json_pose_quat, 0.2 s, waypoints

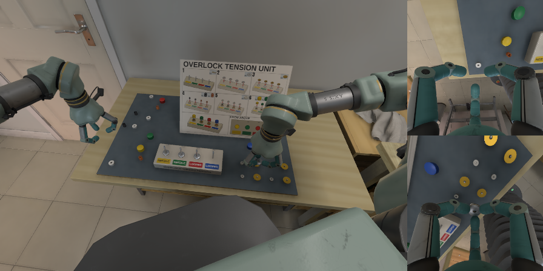R 351 -306 103, 0 0 -100, -94 35 0, 19, tips 0 -19 132, 15 8 132, -15 8 133. L 612 185 140, 0 0 -100, 0 -100 0, 36, tips 0 26 133, 23 -13 133, -22 -13 133. Base. Head -18 51. Camera 98 -25 664, 59 -20 -78, -32 -95 0
{"right": {"position": [0.351, -0.306, 0.103], "rotation": [0.001, 0.568, -0.823, 0.001], "gripper": 0.019, "thumb": [0.000, -0.019, 0.132], "index": [0.015, 0.008, 0.132], "middle": [-0.015, 0.008, 0.133]}, "left": {"position": [0.612, 0.185, 0.140], "rotation": [0.001, 1.000, 0.000, 0.001], "gripper": 0.036, "thumb": [0.000, 0.026, 0.133], "index": [0.023, -0.013, 0.133], "middle": [-0.022, -0.013, 0.133]}, "base": [0.000, 0.000, 0.000], "head": [-0.321, 0.898]}

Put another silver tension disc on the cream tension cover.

{"right": {"position": [0.389, -0.255, 0.113], "rotation": [0.001, 0.550, -0.835, 0.001], "gripper": 0.004, "thumb": [0.000, -0.014, 0.130], "index": [0.008, 0.005, 0.128], "middle": [-0.007, 0.004, 0.128]}, "left": {"rotation": [-0.001, 1.000, 0.001, -0.001], "thumb": [0.000, 0.027, 0.133], "middle": [-0.023, -0.013, 0.133]}}
